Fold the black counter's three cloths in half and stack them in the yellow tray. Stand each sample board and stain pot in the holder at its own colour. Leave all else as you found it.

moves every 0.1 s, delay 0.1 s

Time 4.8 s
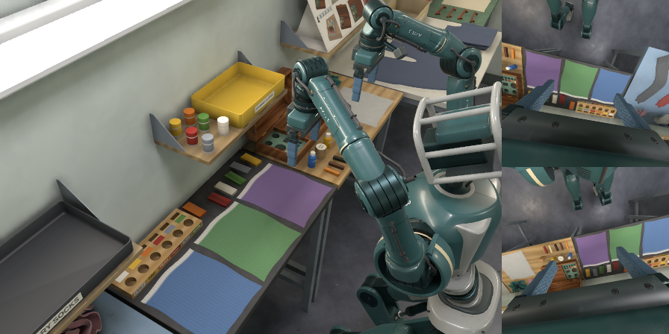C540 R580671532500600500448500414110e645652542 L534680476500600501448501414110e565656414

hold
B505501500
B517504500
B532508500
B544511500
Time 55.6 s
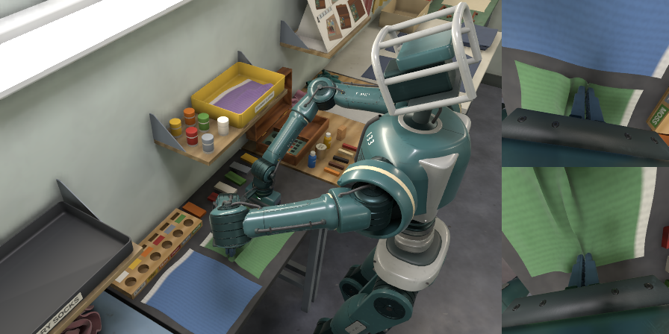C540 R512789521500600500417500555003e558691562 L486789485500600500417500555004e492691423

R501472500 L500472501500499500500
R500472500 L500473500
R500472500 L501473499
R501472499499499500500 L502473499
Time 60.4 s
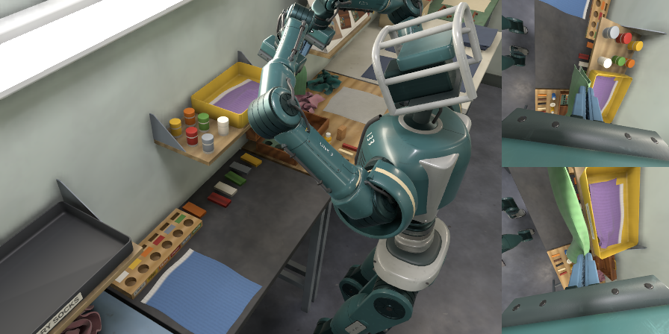C540 R536661562469593519420463548003e615633588 L513661524468593519420463548002e514629443

R489483523505500507500 L488483523504500507500
R485490522504500506500 L484489522504500507500
R479495524504501505500e496501500 L479494524504500506500e505500514
R474496526504501505500e492501499 L474496526504500505500e504502516
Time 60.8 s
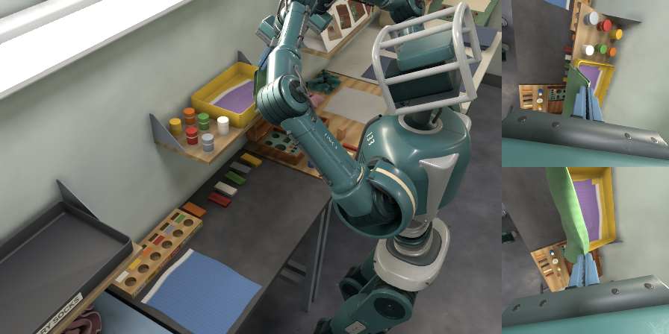C540 R531653572459588525425452545003e616634589 L508653535459588524425452546002e518627451

R470496527503500505500e488502499 L470497527504500505500e502506519
R468497527503500505500 L468498526503500505500e501508520
R468499524503500505500 L468499524503500505500e501509520
R469501521503500505500 L468501522503500504500e501510519
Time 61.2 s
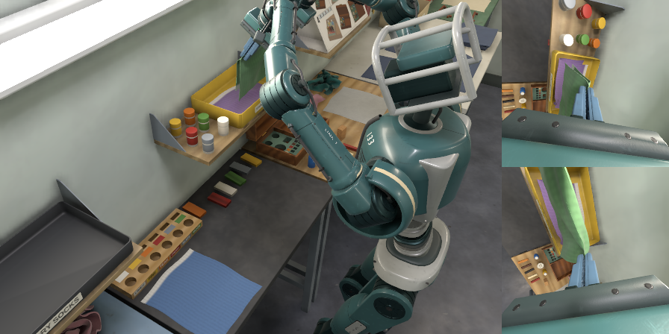C540 R518651584453584529428445543003e611634588 L495651546453583528428445543002e520629459

R469505520 L469505520502500503500
R469510519502500502500 L470510519502500503500
R470515518502500502500 L470516518
R472519517 L471519517501500502500
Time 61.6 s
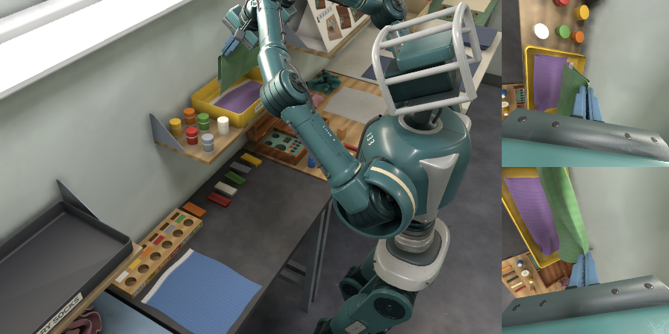C540 R505653593450581531431441542003e601637586 L482653555449580531431440541002e519635468

R475521516501499502500 L475521516
R479522514 L479522514
R485519510 L484519510
R490515506 L490515506
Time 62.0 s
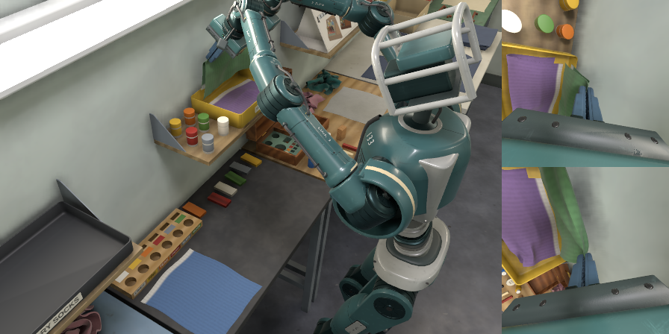C540 R493662599448579532432439540003e594642586 L471662562448579531432439541002e518643476

R495508502 L496508502
R499502500
hold
hold
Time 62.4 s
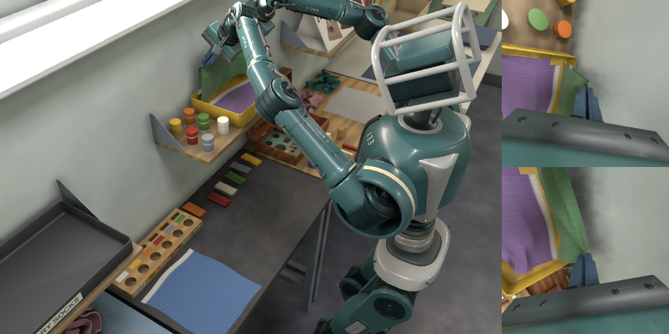C540 R490666601448579532432439540003e592644586 L468667563447579531432439541002e518646477

hold
hold
hold
hold
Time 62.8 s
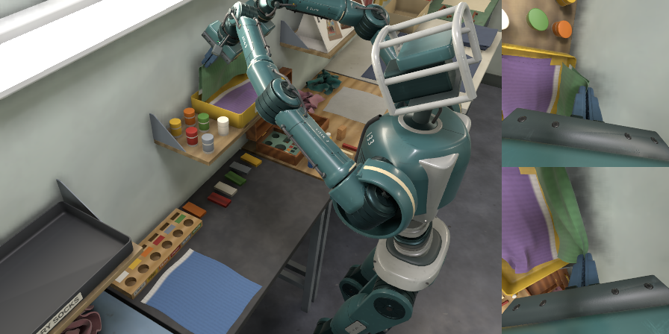C540 R491666601448579532432439540003e592644587 L468666563447579531432439541002e517646477

hold
hold
hold
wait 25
R498503502500501500500 L497503502
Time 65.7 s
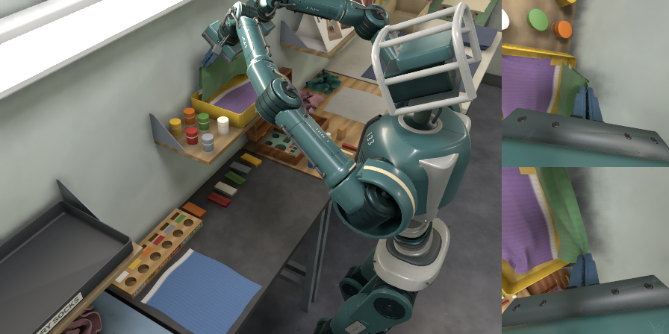C540 R491666601448579532432439540003e592644587 L468666563447579531432439541002e518646477

R497506504499501499500 L495506502
R499510503 L497510501500501499500
R503511499499500499500 L502511498499501498500
R508510496499500498500 L507510495498500498500e496497493
